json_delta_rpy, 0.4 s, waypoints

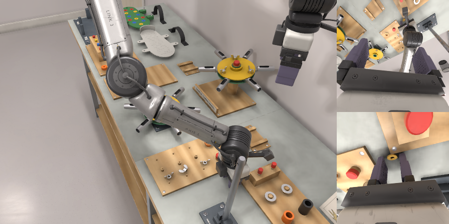R 558 -226 15, 3 12 -99, 88 -48 -3, 28. L 579 -120 375, 0 0 -100, 36 -93 0, 94. Base. Camera 755 -727 756, -49 54 -68, 74 68 0

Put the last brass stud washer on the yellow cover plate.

{"right": {"position": {"x": 0.2, "y": 0.0, "z": -0.2}, "rotation": {"roll": -0.1, "pitch": -0.1, "yaw": 0.0}, "grip": 0.00}, "left": {"position": {"x": -0.1, "y": 0.0, "z": 0.0}}, "base": {"forward": 0.1, "left": 0.0, "turn_left": 0.0}}
